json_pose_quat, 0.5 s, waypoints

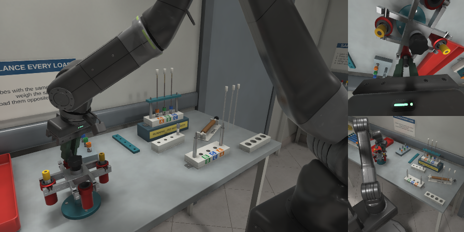R 502 470 131, 29 19 -94, -52 85 1, 14. Camera -81 495 443, 80 -49 -36, -51 -86 3
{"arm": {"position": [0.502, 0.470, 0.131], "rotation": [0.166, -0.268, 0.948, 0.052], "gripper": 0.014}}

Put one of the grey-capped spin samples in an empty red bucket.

{"arm": {"position": [0.502, 0.471, 0.130], "rotation": [0.165, -0.268, 0.948, 0.052], "gripper": 0.027}}
